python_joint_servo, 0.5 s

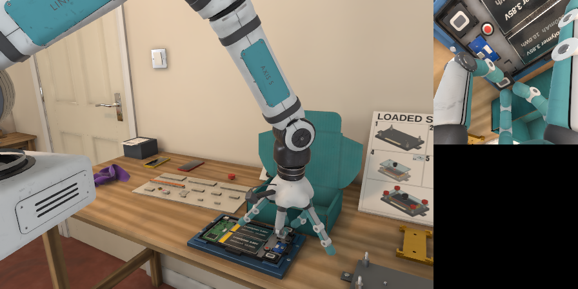R joints 47 49 99 15 29 -47, 463 -382 39, 13 4 -99, 97 -22 12, 21, tips 0 -19 133, 104 -34 137, 11 15 132, -11 15 133, -107 -35 134. Torso joints 742. Base. Camera -210 -449 442, 91 32 -27, 32 -95 -4
arm.servo_j([0.817, 0.854, 1.732, 0.264, 0.508, -0.821])
arm.gripper.move(0.021)
arm.move_thumb(0.000, -0.019, 0.133)
arm.move_index(0.104, -0.034, 0.137)
arm.move_middle(0.011, 0.015, 0.132)
arm.move_ring(-0.011, 0.015, 0.133)
arm.move_little(-0.107, -0.035, 0.134)
torso.move(0.742)
base.move(0.000, 0.000, 0.000)

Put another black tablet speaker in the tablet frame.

arm.servo_j([0.805, 0.886, 1.732, 0.279, 0.478, -0.835])
arm.gripper.move(0.017)
arm.move_thumb(0.000, -0.017, 0.132)
arm.move_index(0.109, -0.036, 0.132)
arm.move_middle(0.010, 0.013, 0.131)
arm.move_ring(-0.011, 0.013, 0.132)
